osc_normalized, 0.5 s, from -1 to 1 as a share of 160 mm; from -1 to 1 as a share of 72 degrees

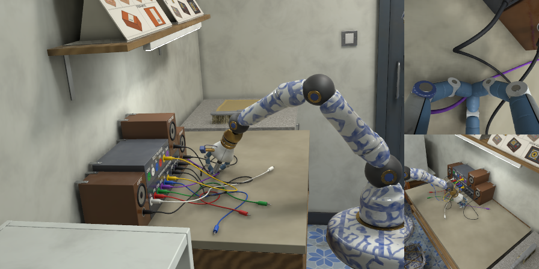R 669 -77 7, 53 -16 -84, 15 -95 28, 0, tips 0 -6 134, 5 3 135, -6 6 134. Base. Camera 76 1474 687, 35 -89 -30, -93 -34 -8

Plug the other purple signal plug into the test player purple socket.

[0.000, 0.000, 0.139, 0.000, 0.000, 0.000, 1.00, 0.000, -0.011, 0.012, 0.017, 0.010, 0.015, -0.015, 0.009, 0.018, 0.000, 0.000, 0.000]
